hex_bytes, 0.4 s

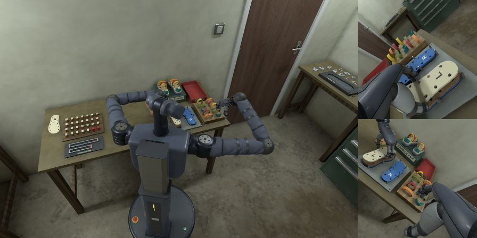R 333 973 1070, 0 100 0, -44 0 90, 82, tips 15 -2 124, 24 95 125, 6 95 125, -10 41 66, -21 39 59. L 2 1107 1183, 1 100 1, -97 1 -26, 58, tips 16 -10 125, 23 -81 125, 6 -84 125, -10 -42 57, -21 -42 52. Base. Camera 1143, 3 70 71, 100 -4 0

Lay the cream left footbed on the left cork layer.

8008008008008008002628008008008008008008008008008008008008008008007F88028C98008008008EA800800800800800800800800800800800800800800800800800800
